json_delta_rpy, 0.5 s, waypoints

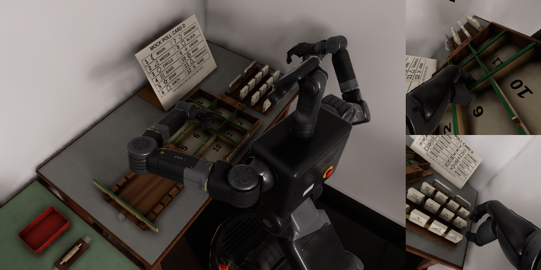R 401 -525 159, 24 5 -97, 95 20 25, 30, tips 15 24 124, 24 70 125, 6 69 125, -10 40 66, -22 39 60. L 450 -13 32, -1 -2 -100, -18 98 -2, 1, tips 14 -38 124, 23 -55 125, 7 -55 125, -10 -43 56, -22 -42 51. Base. Camera -261 634 1150, 48 -42 -77, -66 -75 1

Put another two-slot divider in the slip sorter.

{"right": {"position": {"x": 0.2, "y": -0.4, "z": -0.4}, "rotation": {"roll": -0.2, "pitch": 0.1, "yaw": -0.1}, "grip": 0.32, "thumb": {"thumb_x": 0.1, "thumb_y": -0.6, "thumb_z": 0.2}, "index": {"index_x": 0.2, "index_y": 0.1, "index_z": 0.2}, "middle": {"middle_x": 0.0, "middle_y": 0.2, "middle_z": 0.1}, "ring": {"ring_x": -0.1, "ring_y": -0.4, "ring_z": -0.6}, "little": {"little_x": 0.6, "little_y": -0.3, "little_z": 0.6}}, "left": {"position": {"x": 0.0, "y": 0.2, "z": -1.1}, "rotation": {"roll": -0.3, "pitch": 0.3, "yaw": -0.1}, "grip": 0.08, "thumb": {"thumb_x": 0.0, "thumb_y": 3.6, "thumb_z": 0.3}, "index": {"index_x": 0.2, "index_y": -3.4, "index_z": 0.0}, "middle": {"middle_x": 0.0, "middle_y": -3.4, "middle_z": 0.2}, "ring": {"ring_x": -0.1, "ring_y": -0.3, "ring_z": -0.1}, "little": {"little_x": 0.5, "little_y": 0.4, "little_z": 0.3}}, "base": {"forward": 0.3, "left": 0.7, "turn_left": 0.0}}
